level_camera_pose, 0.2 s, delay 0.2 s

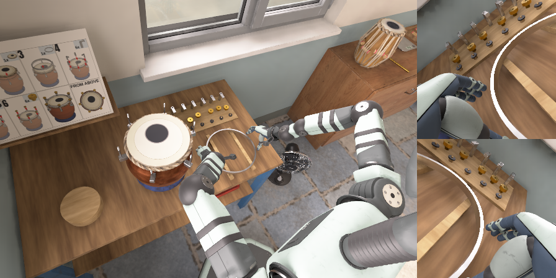R 344 973 643, -22 97 -10, -42 0 91, 81, tips 13 -10 103, 18 88 105, 3 90 105, -11 90 102. L 125 972 529, 21 97 11, 51 -1 -86, 81, tips 13 10 103, 18 -89 104, 3 -89 105, -11 -90 102. Base. Camera 1012, 11 83 54, 99 -13 0
R586743411478597490458500591081t500500500i500500500m500500500r500500500 L531743382521597511551499414081t500500500i500500500m500500500r500500500 B500500500

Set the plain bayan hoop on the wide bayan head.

R584748410478597490458500591081i500501500 L534747383521597511551499414081t501499500
